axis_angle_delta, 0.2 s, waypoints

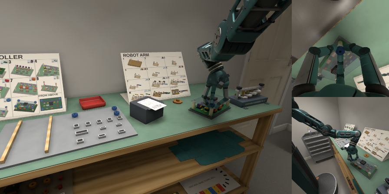R 457 -304 72, 0 0 -100, 95 31 0, 21, tips 0 -19 152, 16 9 152, -16 9 152. Base. Camera -7 290 365, 83 -43 -36, -45 -89 3

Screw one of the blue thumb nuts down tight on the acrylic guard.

position: 0.0 0.0 0.0; rotation: 0.44 0.56 0.70 0.7; gripper: 0.6; thumb: 0.0 0.2 -0.1; index: -0.2 -0.2 -0.1; middle: 0.3 -0.2 -0.1
base: 0.0 0.0 0.0
